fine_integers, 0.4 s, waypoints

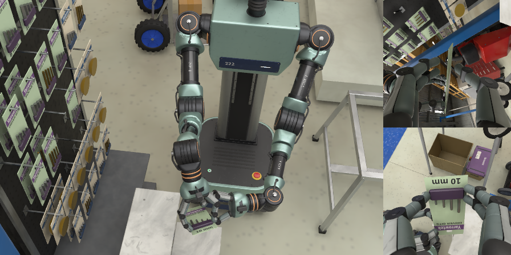R 761 -110 528, 51 27 -82, 42 -91 -3, 62, tips 0 -40 145, 12 39 146, -12 39 147. L 678 -105 463, 34 -94 7, 55 14 -82, 27, tips 0 23 146, 12 -22 147, -12 -21 147. Camera 1422 -76 1741, -65 -7 -76, -13 99 2
76079,-11020,52842,-27886,-6036,-8626,6197,0,-4020,14513,1151,3882,14638,-1152,3892,14677,67753,-10488,46273,2287,17650,-16970,2706,0,2269,14570,1152,-2150,14670,-1152,-2143,14682

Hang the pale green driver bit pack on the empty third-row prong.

76485,-13215,52768,-28253,-6632,-8713,4745,0,-2964,14427,1151,2922,14540,-1152,2934,14573,65987,-5628,45852,2278,17654,-16973,2753,0,2270,14579,1152,-2177,14696,-1151,-2135,14694
